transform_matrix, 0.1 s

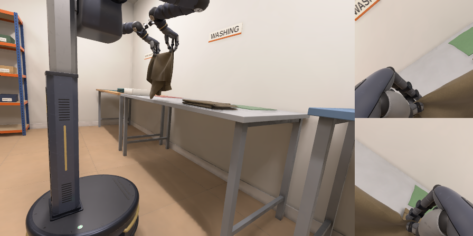R 488 -5 1144, 24 5 -97, 97 -7 24, 0, tips 13 36 124, 21 50 125, 5 52 126, -13 48 122, -28 49 109. L 504 206 1145, 24 -9 -97, -97 7 -25, 0, tips 18 -37 125, 22 -52 126, 5 -51 125, -13 -47 122, -27 -49 110. Base. Camera -192 -926 879, 63 76 -16, 77 -63 8
right matrix: 0.051 0.969 0.243 0.488 0.996 -0.066 0.053 -0.005 0.067 0.240 -0.968 1.144; gripper: 0.000; thumb: 0.013 0.036 0.124; index: 0.021 0.050 0.125; middle: 0.005 0.052 0.126; ring: -0.013 0.048 0.122; little: -0.028 0.049 0.109
left matrix: -0.086 -0.967 0.239 0.504 -0.994 0.066 -0.090 0.206 0.071 -0.245 -0.967 1.145; gripper: 0.000; thumb: 0.018 -0.037 0.125; index: 0.022 -0.052 0.126; middle: 0.005 -0.051 0.125; ring: -0.013 -0.047 0.122; little: -0.027 -0.049 0.110
base: 0.000 0.000 0.000

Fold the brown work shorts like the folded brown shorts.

right matrix: 0.053 0.968 0.247 0.485 0.996 -0.067 0.051 -0.002 0.066 0.243 -0.968 1.143; thumb: 0.019 0.068 0.110; index: 0.019 0.031 0.116; middle: 0.005 0.041 0.120; ring: -0.013 0.047 0.122
left matrix: -0.088 -0.966 0.241 0.501 -0.994 0.068 -0.089 0.209 0.070 -0.248 -0.966 1.144; thumb: 0.019 -0.068 0.110; index: 0.018 -0.030 0.116; middle: 0.005 -0.043 0.121
